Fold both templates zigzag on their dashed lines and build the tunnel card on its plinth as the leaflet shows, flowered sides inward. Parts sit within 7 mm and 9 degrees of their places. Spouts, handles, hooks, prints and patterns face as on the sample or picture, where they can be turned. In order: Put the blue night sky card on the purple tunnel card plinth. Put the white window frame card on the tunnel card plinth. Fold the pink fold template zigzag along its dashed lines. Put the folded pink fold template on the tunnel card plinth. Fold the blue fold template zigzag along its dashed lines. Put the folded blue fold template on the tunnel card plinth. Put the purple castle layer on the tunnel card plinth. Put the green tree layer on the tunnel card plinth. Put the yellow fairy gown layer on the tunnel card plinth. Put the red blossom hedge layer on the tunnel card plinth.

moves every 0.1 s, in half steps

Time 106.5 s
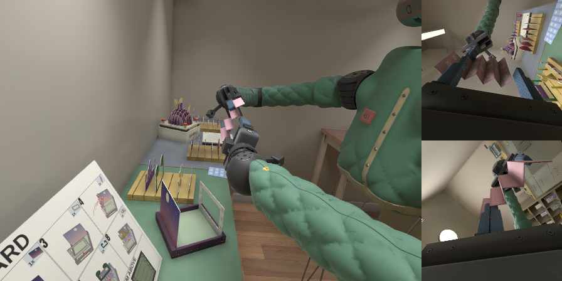C520 R521537429503504400549587505000e573550597 L523553415497496600474596504088e587542251

L502502498499500508500
L503500488
L503498472500500502460
R502500496502496504500 L506498444500500500460
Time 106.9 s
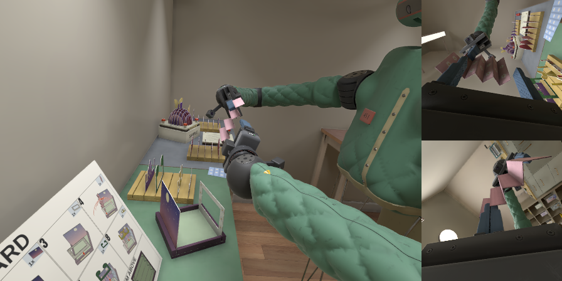C520 R521537429503504400549587505000e573550597 L523553412497496600470595503088e590542250

R503504492505488511500 L506500420500500500460
R501512486510478521500 L506502404500500500460e566476466
R498520482513470529500e450506461 L504502398500500500478e570474469
R496522478515466534500 L504502400e565476472
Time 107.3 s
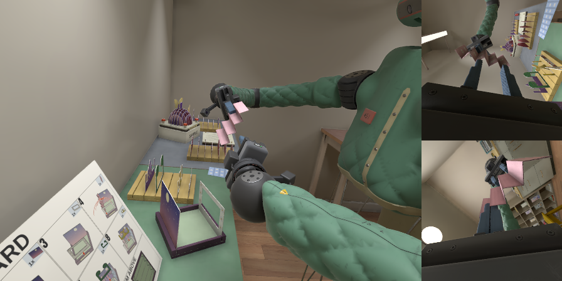C520 R520540426516511402535592516000e567551592 L524554393497496600470595503030e605537242

R494524479514464538500 L504504398
R496524479516462538500 L506502406
R496526481516462536500 L505500414
R496526481516462536500 L506498436
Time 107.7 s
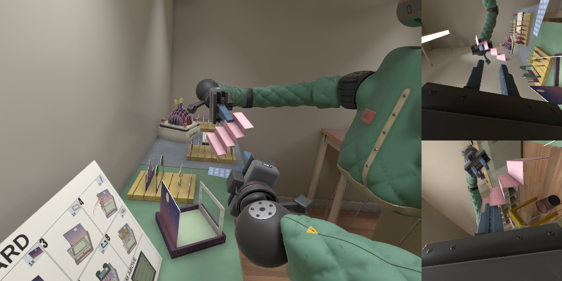C520 R519546421537529412502595532000e555550581 L524555372497496600471596503030e620533236

R494526483516464536500 L504498462
R491524485516462538500 L503498486
R491526485516462538500
R491526485516464536500
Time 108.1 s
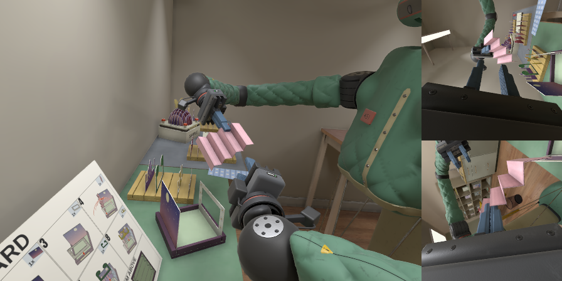C520 R517552417548550428468586539000e543546570 L524555367497496600470595503030e623532235

R490524483516464538500
R489524485514464538500
R489524485516462538500e454466437
R485524486516462536500e456466435 L502496502
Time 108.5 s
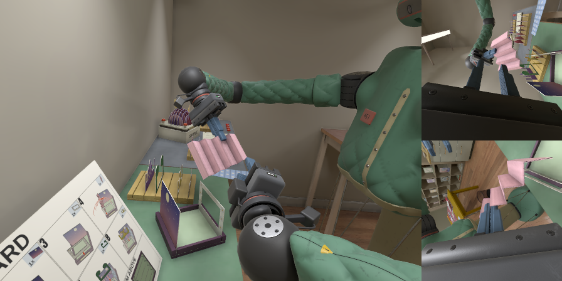C520 R514558414549568446440571536000e534540558 L524555367497496600470595503030e624532235

R485524484516462536500e459468433
R485526484516464538500e462466436
R484522484516464538500
R483522486516464538500
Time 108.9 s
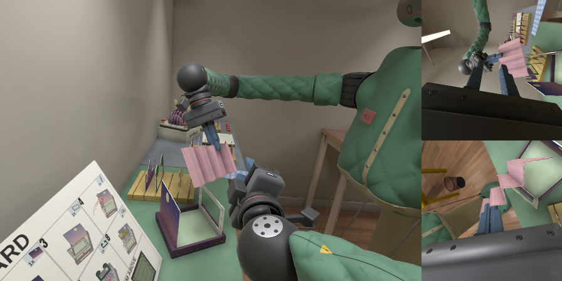C520 R510564410538588471413545521000e526532546 L524555367497496600471596503030e623532235

R484522484514462538500
R482520484514462538500
R480522484516462538500
R482518484514466536500
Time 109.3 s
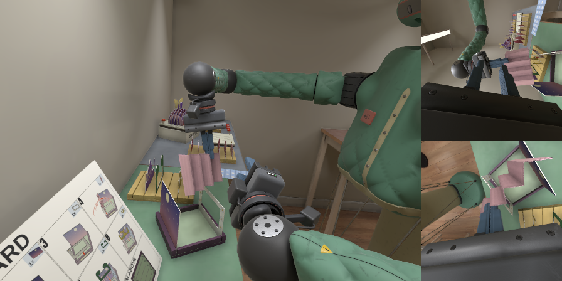C520 R505569406518598490402518498000e521525535 L524555367497496600470595503030e623532235

R484518484515468532500
R487510491512476525500
R493506493506484517500
R498502500501492508500
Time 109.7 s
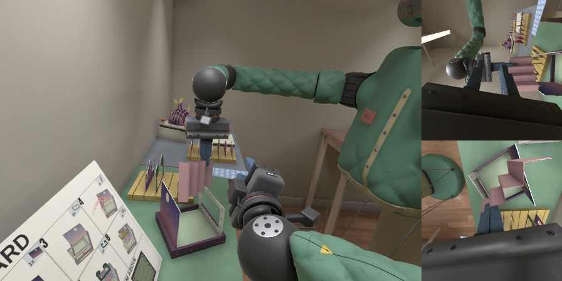C520 R502573403501600500402501481000e519521529 L524555367497496600470595503030e623532235

hold
R502496502500500500500
hold
R502498500
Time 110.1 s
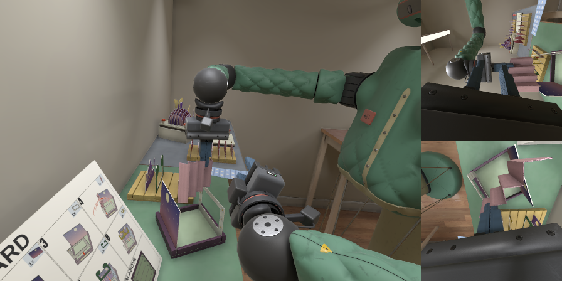C520 R502573403500600500402500480000e519520528 L524555367497496600470595503030e623532235

R502514502
R504534502
R504562502500498500500
R502584502
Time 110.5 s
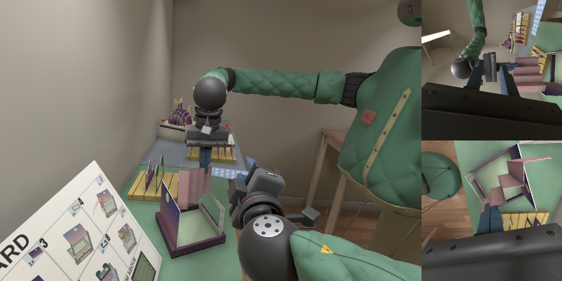C520 R502580403500600500402500479000e519525528 L524555367497496600470595503030e623532235

R502596500500498500500
R504594500500498500500
R506580499500500502500e501544488
R506566497500506502500e500534484
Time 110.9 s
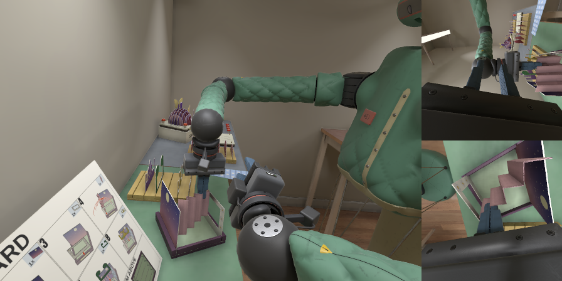C520 R502600403500600501402500478000e519535527 L524555367497496600470595503030e623532235

R509542487500518500500
R512526481500530500500
R510510477500532500500
R512504477500530500500
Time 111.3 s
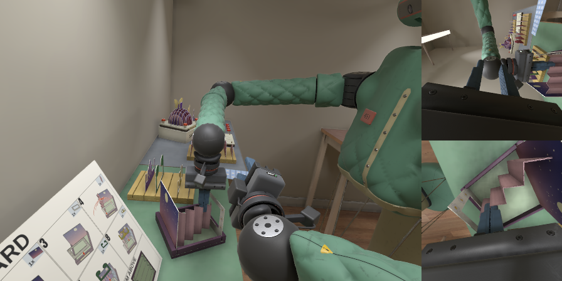C520 R504607399500600501400500496000e519539523 L524555367497496600470595503030e623532235

R513500475500526502500
R512500477500526502500
R512498479498524500500
R512498479498522500500
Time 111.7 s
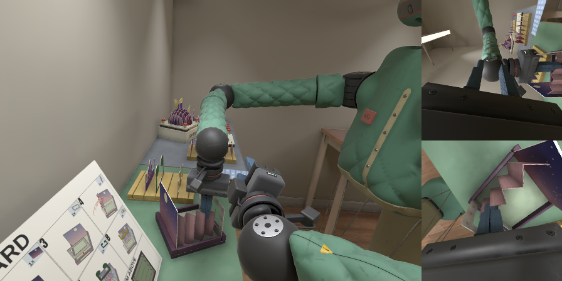C520 R506608393500600500401500515000e518541518 L524555367497496600470595503030e623532235

R510498485500516500500
R507500493500510500500
hold
hold
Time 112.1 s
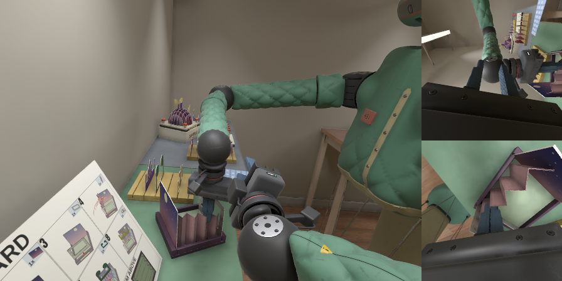C520 R507608391500600500403500524000e518543516 L524555367497496600470595503030e623532235

hold
hold
R502496502500514500513
R502496502500528500500
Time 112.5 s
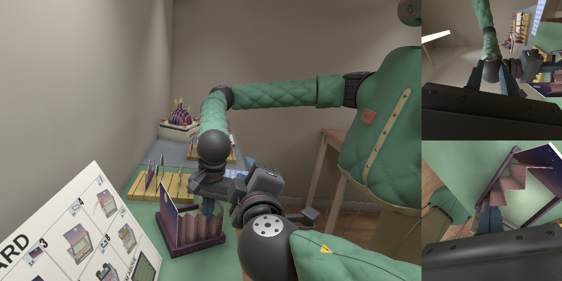C520 R507608391500600500405500530000e518543516 L524555367497496600470595503030e623532235

R502498500500534500500
R502496500500530502500
R502490502500518502500
R502478504500506500517 L504498504
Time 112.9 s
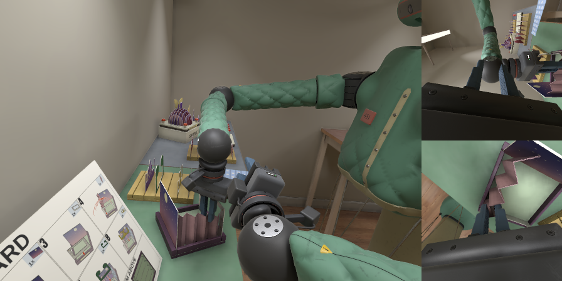C520 R507607391500600500411500546023e518544516 L524555367497496600470595503030e623532235

R501458510496498502500 L507506515
R502440520489494505500 L511516529500500498500
R500436540481488512500 L517532552500498496500
R496440558470480519500 L523546573501496494500
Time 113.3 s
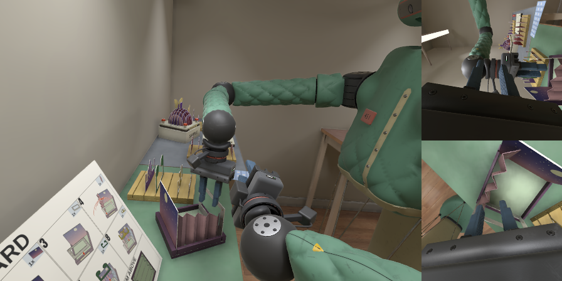C520 R507596396494599490409498541030e519540525 L527561375496496600472596503030e620534236

R495444572464474522500 L528556585499494494500e454538517
R496450576462474522500 L529556587499494494500e450538521
R496448576459472524500 L529558587501494492500
R498450574459472524500 L528560585501494492500
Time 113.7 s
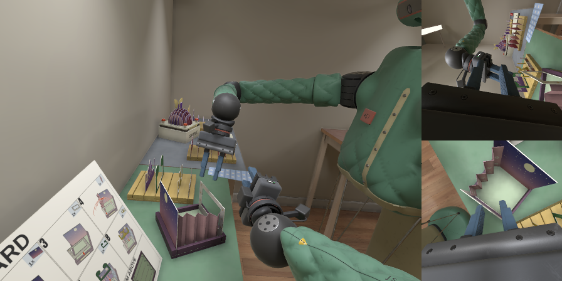C520 R506585412482590460403491523030e532541554 L532573393492496600478597502030e612542240

R498448578457472526500e595516634 L529562587499494492500
R498446578457472526500e602512627 L529560589499494494500
R498444580457472526500e608512620 L529560589501494494500
R500446578459472524500e606510603 L529558587501494492500
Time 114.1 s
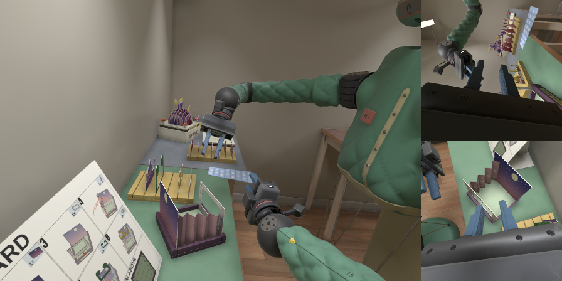C520 R505574429478569432403477508030e554543583 L538587411487496599482598502030e603557247

R500446576460472522500e603506591 L528558585499494492500
R503450573462474522500 L526554579499494494500
R503452571464476520500 L525554575501494494500
R503452569464476520500 L527554575501494494500
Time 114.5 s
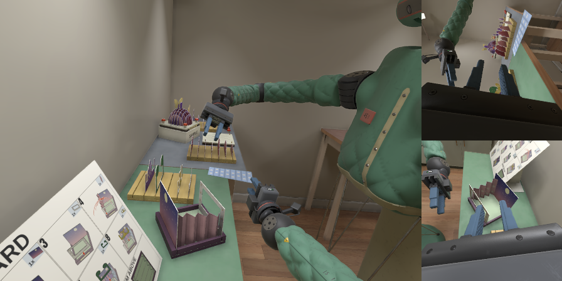C520 R506563444483545412408462498030e576544600 L544599429483497598487599501030e598577257

R503452565464476520500 L525548571499496494500
R501454566464476520500 L523548569499496494500
R503452567466476521500e553548515 L523548569501496494500
R505452567466476521500e543546508 L525550571501494494500
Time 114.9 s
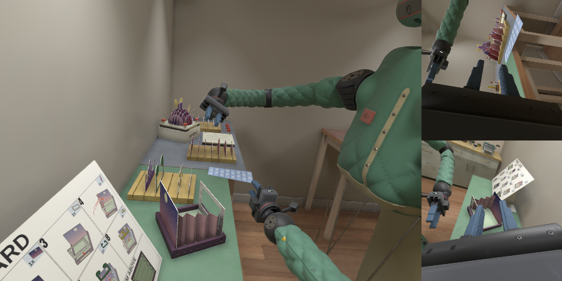C520 R506554459493521402416447494030e591552607 L548610444480498598492600500030e597595269

R507448569462474522500e536554500 L525552575501494494500
R508446575460472522500 L526556579501494494500
R508446577462472522500 L528558583501494494500
R506456563468478519500 L526556585501494494500
